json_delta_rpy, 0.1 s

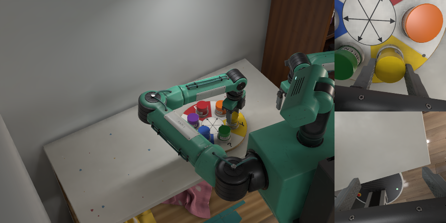R 426 -230 122, 0 0 -100, 0 -100 0, 110. L 501 1 68, 0 -1 -100, 51 -86 1, 50. Base. Camera -598 686 1465, 65 -23 -73, -38 -92 -4

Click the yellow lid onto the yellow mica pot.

{"left": {"position": {"x": -0.4, "y": -0.1, "z": -4.9}, "grip": 0.35}}
